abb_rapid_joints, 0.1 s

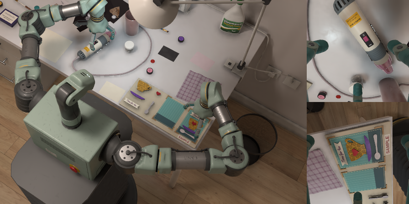R joints 95 64 -94 115 -123 108 58, 430 -334 106, 0 0 -100, -75 67 0, 142, tips 0 -82 147, 71 41 147, -71 41 147. L joints 79 44 -70 94 -143 128 73, 528 264 108, 0 0 -100, 33 94 0, 105, tips 0 60 147, 52 -30 146, -52 -30 147. Torso joints 256. Base. Camera -383 -464 1678, 43 19 -88, 53 -85 8
T_ROB_R: MoveAbsJ [95.0,63.8,-94.1,114.7,-122.5,108.4,57.9], vmax, fine, tool0;
T_ROB_R: g_MoveTo 142.1;
T_ROB_R: Set_thumb [0.0,-81.8,146.7];
T_ROB_R: Set_index [70.7,40.7,146.7];
T_ROB_R: Set_middle [-70.7,40.7,146.7];
T_ROB_L: MoveAbsJ [79.4,43.6,-70.4,94.1,-142.9,128.5,73.1], vmax, fine, tool0;
T_ROB_L: g_MoveTo 104.6;
T_ROB_L: Set_thumb [0.0,60.3,146.5];
T_ROB_L: Set_index [52.2,-29.8,146.2];
T_ROB_L: Set_middle [-52.2,-30.5,146.9];
Set_torso [256.5];
Set_base [0.0,0.0,0.0];

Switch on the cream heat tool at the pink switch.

T_ROB_R: MoveAbsJ [95.1,64.2,-94.3,114.8,-122.5,108.2,56.8], vmax, fine, tool0;
T_ROB_L: MoveAbsJ [79.0,43.8,-70.6,94.2,-142.8,127.6,77.9], vmax, fine, tool0;
T_ROB_L: g_MoveTo 105.0;
T_ROB_L: Set_thumb [0.0,60.4,146.5];
T_ROB_L: Set_index [52.3,-29.8,146.1];
T_ROB_L: Set_middle [-52.6,-30.7,146.9];
